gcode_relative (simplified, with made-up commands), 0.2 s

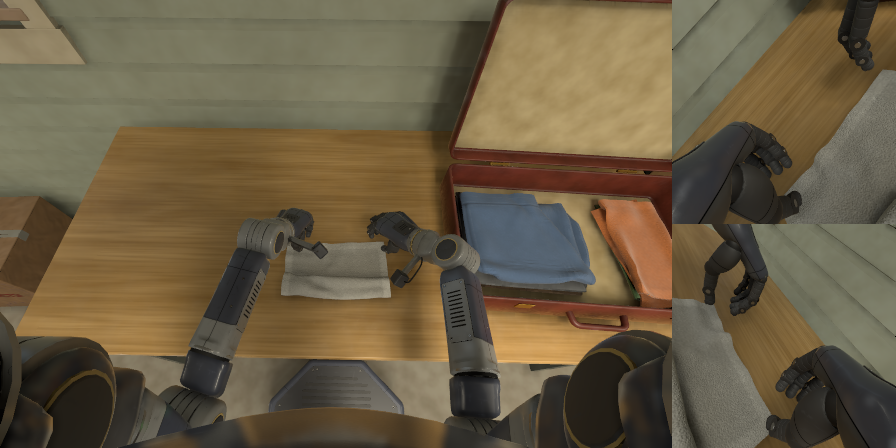R 455 -101 858, 20 17 -97, 75 60 26, 28, tips 15 25 125, 21 68 125, 4 69 125, -12 69 122, -28 71 109. L 459 92 848, 0 0 -100, -95 30 0, 28, tips 15 -25 124, 21 -68 125, 4 -68 125, -13 -69 122, -28 -71 110. Base. Head 1 60. Camera 99 1 1560, 50 1 -87, 2 -100 0

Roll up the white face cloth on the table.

T1 G91 G1 X-1.3 Y-4.3 Z3.2 A1.9 B-3.8 C5.6 S27.8
